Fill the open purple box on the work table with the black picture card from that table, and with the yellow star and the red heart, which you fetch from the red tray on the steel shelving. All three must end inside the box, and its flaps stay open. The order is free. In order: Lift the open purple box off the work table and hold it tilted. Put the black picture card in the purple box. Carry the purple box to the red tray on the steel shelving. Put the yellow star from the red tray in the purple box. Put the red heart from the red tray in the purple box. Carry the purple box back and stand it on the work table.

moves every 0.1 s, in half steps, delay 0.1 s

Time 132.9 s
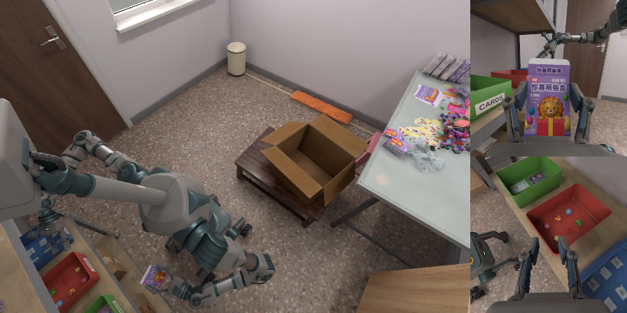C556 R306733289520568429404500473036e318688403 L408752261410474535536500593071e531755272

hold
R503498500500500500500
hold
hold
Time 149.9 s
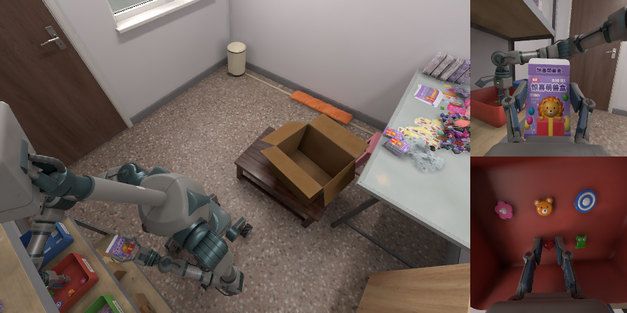C556 R294774258500600500432500427024e307703335 L371734289409469529530500595071e497769258

R501496502500500500494
hold
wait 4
R503490500
R503480500
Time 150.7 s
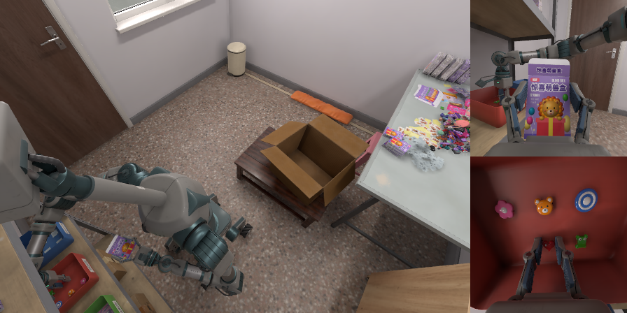C556 R294774258500600500432500427024e307703336 L371734289409469529530500595071e497769258

R503462500e498480497
R501442502
R501422502
R504412502500500497500
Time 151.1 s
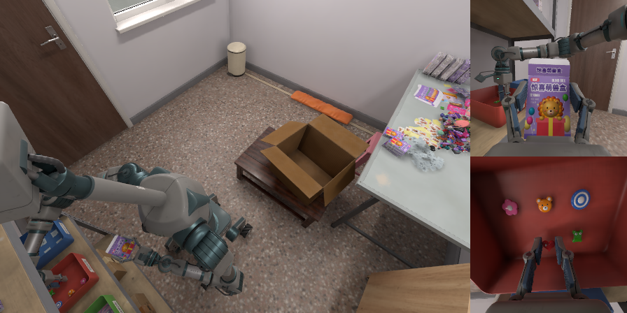C556 R294765258500600499432499427024e305697337 L371734289409469529530500595071e497769258

R513418507497498492500
R525432516492496483500
R540452527485494471500
R551470536481492459500
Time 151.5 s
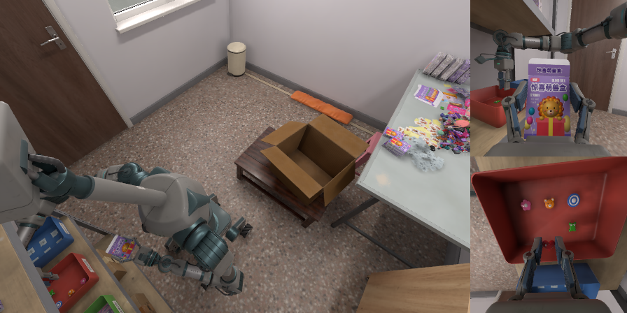C556 R297749260508600494433501426024e304693344 L371734289409469529530500595071e497769258

R558480541477490455500
R561482541476490453500
R562480543474490451500
R562478543474488451500
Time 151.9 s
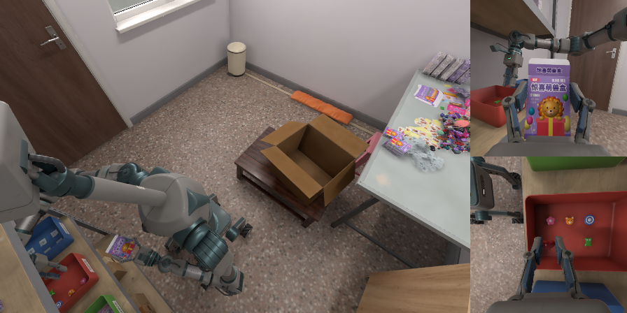C556 R309745268539590479440507420024e304697360 L371734289409470529530500595071e497769258

R561476541474488451500
R561476541476488453500
R562474543476490453500e511514550
R562472543474490451500e512512547 Le496500498
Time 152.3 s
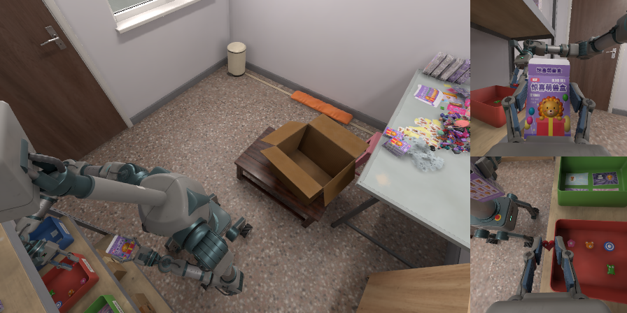C556 R322740277568566468450510414024e306701373 L371734289409470529530500595071e497769259

R559470543474488451500
R559470543474488451500
R558468544474490451500
R559466545476490453500
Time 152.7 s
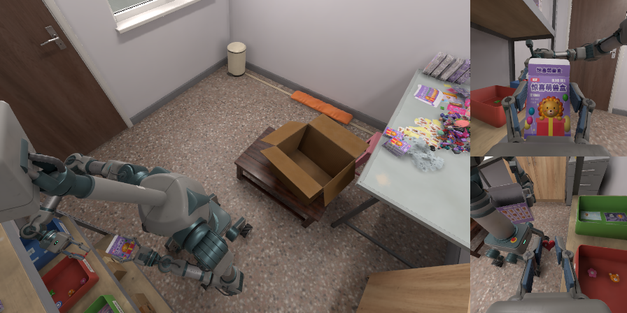C556 R334734286587533464460508409024e309703382 L371734289409470529530500595071e497769258

R559466543474490454500
R557466539475490456500
R554470529481492464500
R554476516487494474500
